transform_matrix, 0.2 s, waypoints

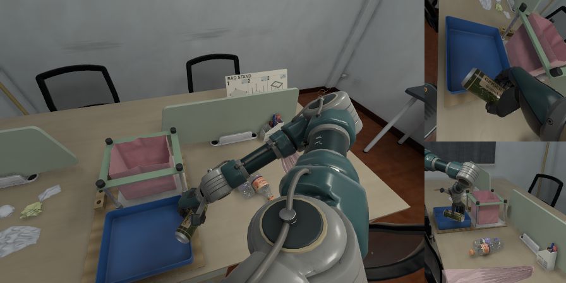R 320 -221 879, -19 6 -98, 94 29 -16, 49, tips 15 15 124, 21 79 125, 4 79 125, -13 79 121, -28 90 109. Base. Head -50 45. Camera 104 -68 1513, 46 -54 -71, -76 -64 0
matrix: -0.274 0.943 -0.188 0.320 0.955 0.289 0.059 -0.221 0.110 -0.163 -0.980 0.879; gripper: 0.049; thumb: 0.015 0.015 0.124; index: 0.021 0.079 0.125; middle: 0.004 0.079 0.125; ring: -0.013 0.079 0.121; little: -0.028 0.090 0.109
base: 0.000 0.000 0.000
head: -0.870 0.785

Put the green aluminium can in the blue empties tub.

matrix: -0.093 0.977 -0.192 0.349 0.991 0.110 0.081 -0.191 0.100 -0.183 -0.978 0.879; gripper: 0.035; thumb: 0.015 0.032 0.121; index: 0.021 0.069 0.124; middle: 0.004 0.074 0.124; ring: -0.012 0.077 0.122
head: -0.869 0.786
